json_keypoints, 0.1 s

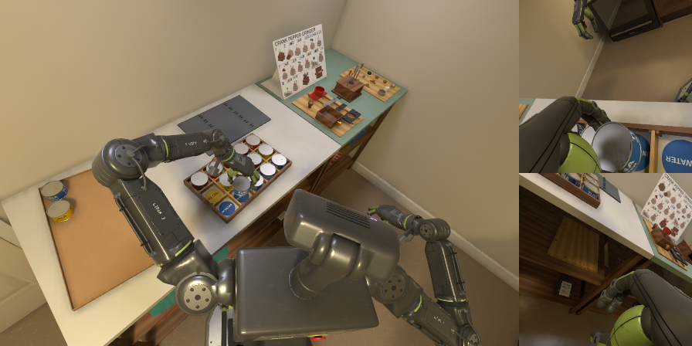R 276 -399 35, 7 5 -100, 92 38 9, 28, tips 15 25 124, 24 68 125, 6 69 125, -10 40 66, -22 39 59. L 423 105 90, 0 0 -100, 14 99 0, 59, tips 15 -9 124, 24 -84 125, 6 -82 125, -10 -43 56, -22 -42 51. Base. Camera -90 165 851, 59 -14 -80, -7 -99 12
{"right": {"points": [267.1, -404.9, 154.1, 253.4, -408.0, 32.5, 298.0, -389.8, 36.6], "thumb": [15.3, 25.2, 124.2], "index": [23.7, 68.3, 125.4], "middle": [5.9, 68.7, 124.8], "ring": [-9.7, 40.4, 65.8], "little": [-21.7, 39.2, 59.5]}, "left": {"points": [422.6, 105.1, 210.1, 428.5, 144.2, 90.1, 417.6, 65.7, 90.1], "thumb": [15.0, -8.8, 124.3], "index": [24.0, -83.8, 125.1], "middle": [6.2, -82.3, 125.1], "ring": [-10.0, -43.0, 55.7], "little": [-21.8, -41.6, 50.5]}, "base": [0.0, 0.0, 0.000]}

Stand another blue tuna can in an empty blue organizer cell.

{"right": {"points": [267.2, -405.0, 154.0, 253.3, -408.0, 32.4, 298.0, -389.8, 36.5], "thumb": [15.0, 24.9, 123.9], "index": [23.8, 68.7, 125.1], "middle": [5.9, 68.8, 124.8], "ring": [-9.8, 40.1, 65.4], "little": [-21.6, 39.3, 59.5]}, "left": {"points": [417.5, 101.7, 194.6, 422.3, 133.5, 74.6, 413.5, 69.7, 74.6], "thumb": [15.8, -25.8, 122.4], "index": [23.1, -74.1, 124.4], "middle": [6.2, -73.7, 123.5], "ring": [-10.3, -42.4, 56.0], "little": [-21.1, -40.8, 51.2]}}
